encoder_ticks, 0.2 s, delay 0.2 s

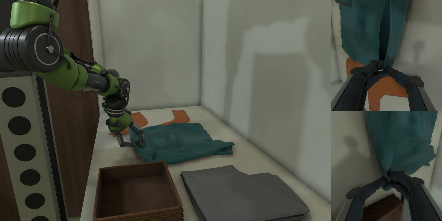R joints -49 -27 98 5 -76 48, 256 -92 77, 54 -1 -84, 84 0 54, 0, tips 0 -7 141, 12 9 145, -12 8 145. L joints -24 -34 101 3 -74 23, 257 172 77, 54 1 -84, -84 0 -54, 0, tips 0 2 141, 12 -7 145, -12 -2 143. Torso joints 839. Base. Camera 104 -965 469, 28 92 -28, 95 -30 -3
1493,1739,3164,2110,1184,2589,0,0,-7,141,12,9,145,-12,8,145,1780,1665,3201,2081,1201,2309,0,0,2,141,12,-7,145,-12,-2,143,839,0,0,2048

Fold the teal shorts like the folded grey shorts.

1448,1739,3119,2130,1224,2622,0,0,8,134,12,-7,138,-12,-6,138,1755,1662,3155,2095,1235,2321,0,0,-12,133,12,9,137,-12,9,138,839,0,0,2048
